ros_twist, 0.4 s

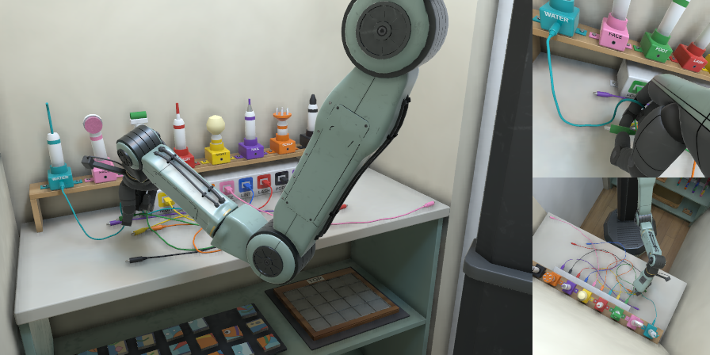R 692 -20 56, 20 15 -97, 58 -81 0, 0, tips 21 46 127, 25 70 130, 8 53 75, -14 51 68. Base. Camera -130 632 533, 52 -78 -35, -84 -55 -2

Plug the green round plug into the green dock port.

twist: {linear: {x: 0.033, y: -0.068, z: 0.026}, angular: {x: 0.06, y: -0.13, z: -0.72}}
gripper: {position: 0.000}
thumb: {thumb_x: 0.002, thumb_y: 0.006, thumb_z: -0.003}
index: {index_x: 0.000, index_y: -0.004, index_z: -0.003}
middle: {middle_x: 0.000, middle_y: 0.002, middle_z: 0.003}
ring: {ring_x: 0.000, ring_y: 0.003, ring_z: 0.000}
cmd_vel: {linear: {x: 0.000, y: 0.000}, angular: {z: 0.000}}
